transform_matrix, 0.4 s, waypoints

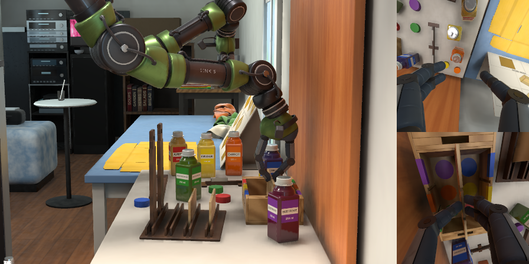R 617 1 92, -14 -1 -99, -99 0 14, 0, tips 0 -8 146, 12 9 147, -12 9 147. L 513 423 281, 0 0 -100, -17 98 0, 60, tips 0 39 146, 12 -38 147, -12 -38 147. Base. Camera 475 -1487 425, -2 99 -15, 100 2 0
right matrix: 0.000 -0.990 -0.138 0.617 -1.000 0.001 -0.010 0.001 0.010 0.138 -0.990 0.092; gripper: 0.000; thumb: 0.000 -0.008 0.146; index: 0.012 0.009 0.147; middle: -0.012 0.009 0.147
left matrix: -0.985 -0.174 0.000 0.513 -0.174 0.985 0.002 0.423 0.000 0.002 -1.000 0.281; gripper: 0.060; thumb: 0.000 0.039 0.146; index: 0.012 -0.038 0.147; middle: -0.012 -0.038 0.147
base: 0.000 0.000 0.000

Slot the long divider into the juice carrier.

right matrix: 0.000 -0.990 -0.139 0.616 -1.000 0.000 0.002 -0.001 -0.002 0.139 -0.990 0.085; thumb: 0.000 0.021 0.126; index: 0.012 -0.015 0.133; middle: -0.012 -0.015 0.133
left matrix: -0.984 -0.177 0.009 0.513 -0.177 0.984 -0.003 0.423 -0.008 -0.005 -1.000 0.282; thumb: 0.000 0.039 0.145; index: 0.012 -0.038 0.146; middle: -0.012 -0.038 0.146
